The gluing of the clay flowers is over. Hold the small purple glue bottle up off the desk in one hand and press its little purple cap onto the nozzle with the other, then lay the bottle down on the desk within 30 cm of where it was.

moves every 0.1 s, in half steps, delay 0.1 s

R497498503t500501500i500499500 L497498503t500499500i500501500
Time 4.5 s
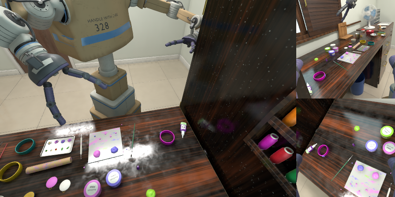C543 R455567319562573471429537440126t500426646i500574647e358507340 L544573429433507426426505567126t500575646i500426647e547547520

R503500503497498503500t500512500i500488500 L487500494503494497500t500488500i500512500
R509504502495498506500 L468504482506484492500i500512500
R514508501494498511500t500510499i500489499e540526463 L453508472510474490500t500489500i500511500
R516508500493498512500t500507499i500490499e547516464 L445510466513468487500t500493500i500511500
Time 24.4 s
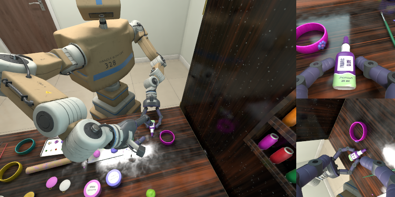C543 R500602318554566552457575449044t500469646i500530647e414548325 L508645355501552414400500499030t500523645i500476646e522619470

L500484516t500512501
L500470526
L498460534
L497456539
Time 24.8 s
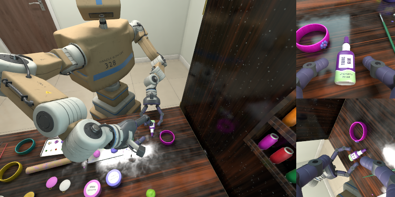C543 R500602318554566552457575449044t500469646i500530647e414548325 L508642358501552414400500499053t500535646i500465646e523620472

L498458537t500501500e494514511
L499464533e482520506
L500472526e482516501
L500482516
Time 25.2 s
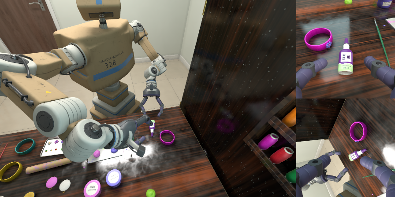C543 R500602318554566552457575449044t500469646i500530647e414548325 L508634365501551414400500499055t500536646i500464646e523623475

hold
L499496502
hold
hold
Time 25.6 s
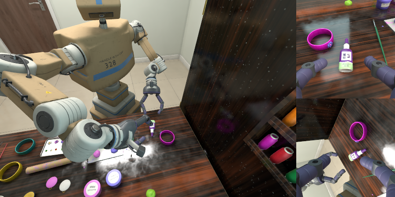C543 R500602318554566552457575449044t500469646i500530647e414548325 L508632367501552414400500499055t500536646i500464646e521624475

hold
hold
hold
hold
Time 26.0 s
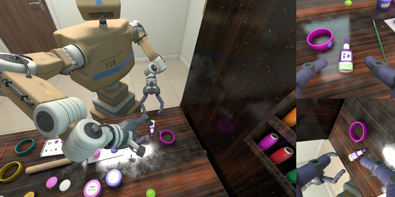C543 R500602318554566552457575449044t500469646i500530647e414548325 L508632367501552414400500499055t500536646i500464646e521624475

hold
hold
hold
hold
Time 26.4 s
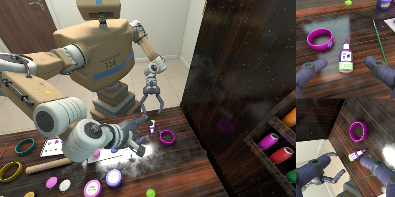C543 R500602318554566552457575449044t500469646i500530647e414548325 L508632367501552414400500499055t500536646i500464646e521624475

done
